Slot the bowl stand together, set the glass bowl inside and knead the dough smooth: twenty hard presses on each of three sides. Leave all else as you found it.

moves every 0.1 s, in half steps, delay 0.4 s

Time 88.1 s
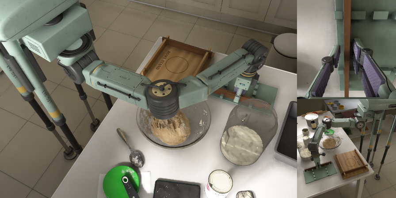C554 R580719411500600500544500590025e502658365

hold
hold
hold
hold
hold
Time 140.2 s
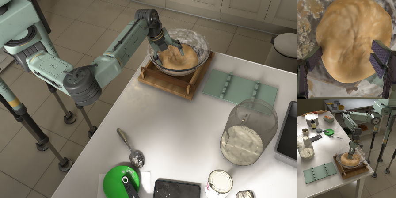C554 R512706458537593510589462525089e440653377

R499508498501500498460
R501510498501500498490
R501510498500500500490
R499512498500500500490e498496499
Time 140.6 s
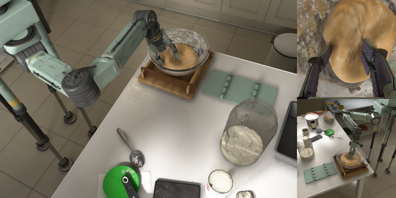C554 R510707458536593510589463525055e439653376

R498512499500500500490
R495514497500500500490
R495514497498500501490
R495514497498500501490
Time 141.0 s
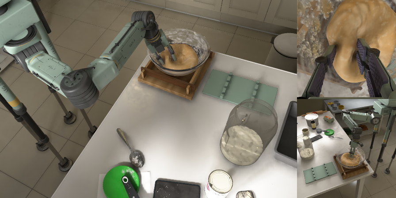C554 R509707458536593510589462525042e438654375

R497514497499500502490
R498514499499500502490
R499514498499500502490
R499514498499500502490
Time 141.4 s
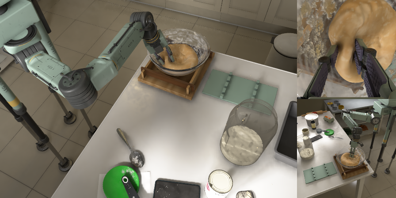C554 R507707457537592510589462524031e437653374

R499514498499500502490
R499514498499500504491
R499514498499500504491
hold
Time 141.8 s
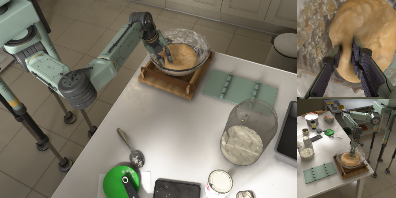C554 R507707457538592510589461524021e437653374

hold
R498490499496498507500
R499464498494498514500
R502438499493500521500
